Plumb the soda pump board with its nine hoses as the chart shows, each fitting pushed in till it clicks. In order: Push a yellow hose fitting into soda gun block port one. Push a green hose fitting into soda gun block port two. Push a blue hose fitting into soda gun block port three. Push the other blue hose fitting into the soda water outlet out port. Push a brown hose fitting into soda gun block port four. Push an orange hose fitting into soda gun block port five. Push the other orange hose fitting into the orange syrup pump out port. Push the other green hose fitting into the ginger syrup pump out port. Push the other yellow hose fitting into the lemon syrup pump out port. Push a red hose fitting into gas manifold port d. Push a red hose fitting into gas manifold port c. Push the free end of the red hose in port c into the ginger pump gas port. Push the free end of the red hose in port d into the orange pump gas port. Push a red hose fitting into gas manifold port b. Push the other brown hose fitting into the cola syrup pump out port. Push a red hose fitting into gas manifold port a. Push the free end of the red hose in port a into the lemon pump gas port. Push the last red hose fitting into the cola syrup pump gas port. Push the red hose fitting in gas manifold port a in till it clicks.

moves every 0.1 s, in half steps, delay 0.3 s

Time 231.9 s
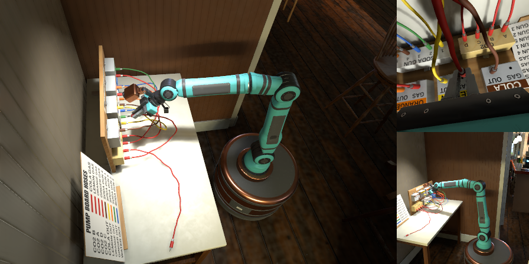C554 R448752452428567483523499403013

hold
hold
R503498499
hold
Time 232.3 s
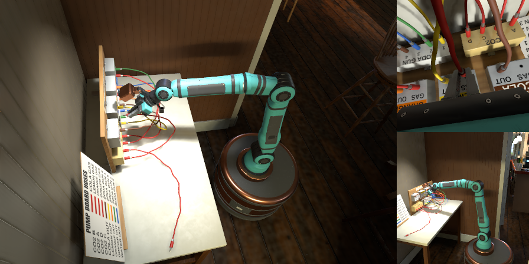C554 R445752452428567483522499403013

hold
R503496499
R504496497
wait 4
R490494497502500501500
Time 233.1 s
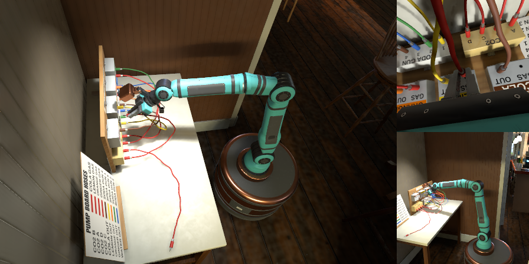C554 R446752452428567483522499403013

R478492495
R472494493501500503500
R472496493
R476496494
R479496493
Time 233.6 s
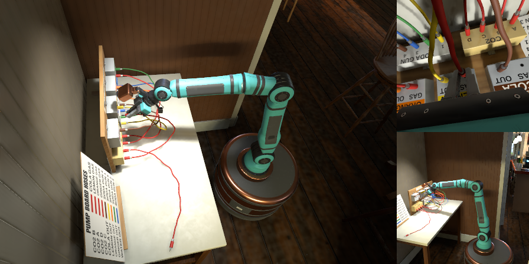C554 R443752452427567483522500403013

R476498494
R474498493501500503500
R478498495
R484496496500500500500
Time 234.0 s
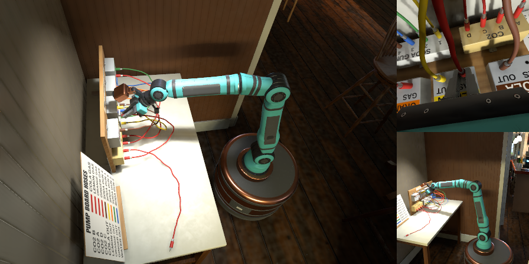C554 R439752451427567483523500403013

hold
hold
R495498497500500504500
hold
